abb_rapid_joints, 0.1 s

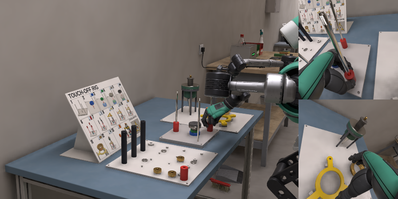R joints 91 67 -79 125 -127 95 -92, 487 -263 137, 0 0 -100, 83 -56 0, 96, tips 15 -12 123, 21 106 124, 4 106 125, -13 107 122, -28 104 102. L joints 98 10 -106 107 44 -91 149, 474 -77 46, 26 -31 -91, -78 -62 -2, 21, tips 15 -28 125, 24 -64 125, 6 -65 125, -10 -43 56, -22 -41 51. Torso joints 225. Base. Camera -87 1592 587, 46 -86 -24, -88 -47 1
T_ROB_R: MoveAbsJ [91.4,66.6,-79.1,124.9,-127.0,95.5,-91.9], vmax, fine, tool0;
T_ROB_R: g_MoveTo 96.0;
T_ROB_R: Set_thumb [15.0,-12.0,123.1];
T_ROB_R: Set_index [21.1,105.7,124.2];
T_ROB_R: Set_middle [4.0,106.3,125.3];
T_ROB_R: Set_ring [-12.5,106.7,121.6];
T_ROB_R: Set_little [-28.1,104.4,102.2];
T_ROB_L: MoveAbsJ [98.3,10.4,-106.0,107.3,43.7,-91.2,149.2], vmax, fine, tool0;
T_ROB_L: g_MoveTo 21.0;
T_ROB_L: Set_thumb [15.0,-28.1,124.6];
T_ROB_L: Set_index [23.8,-63.7,125.2];
T_ROB_L: Set_middle [5.9,-64.5,125.2];
T_ROB_L: Set_ring [-10.2,-42.8,56.1];
T_ROB_L: Set_little [-21.8,-41.4,50.7];
Set_torso [225.3];
Set_base [0.0,0.0,0.0];

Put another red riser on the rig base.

T_ROB_R: MoveAbsJ [91.4,66.6,-79.1,125.0,-127.0,95.5,-91.9], vmax, fine, tool0;
T_ROB_L: MoveAbsJ [98.8,10.8,-105.5,108.2,44.2,-91.8,149.1], vmax, fine, tool0;
T_ROB_L: g_MoveTo 22.4;
T_ROB_L: Set_thumb [15.1,-27.6,124.4];
T_ROB_L: Set_index [23.6,-64.5,125.2];
T_ROB_L: Set_middle [5.8,-65.3,125.1];
T_ROB_L: Set_ring [-10.3,-41.4,56.1];
T_ROB_L: Set_little [-21.2,-41.0,50.9];
